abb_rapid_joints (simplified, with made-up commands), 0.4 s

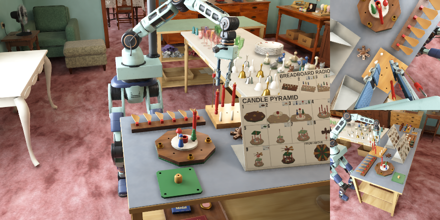R joints -75 51 -52 73 32 72 68, 466 408 228, 10 -9 -99, -68 -74 0, 34. Torso joints 358. Base. Camera 1815 -101 794, -88 14 -45, 17 99 -2
MoveAbsJ [-74.8,50.7,-51.8,72.7,31.9,71.5,68.3], v10, fine, tool0;
g_MoveTo 34.4;
Set_torso [357.9];
Set_base [0.0,0.0,0.0];

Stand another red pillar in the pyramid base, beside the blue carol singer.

MoveAbsJ [-83.6,56.2,-56.4,66.7,35.6,79.6,97.7], v300, fine, tool0;
Set_base [-0.1,-0.2,0.0];
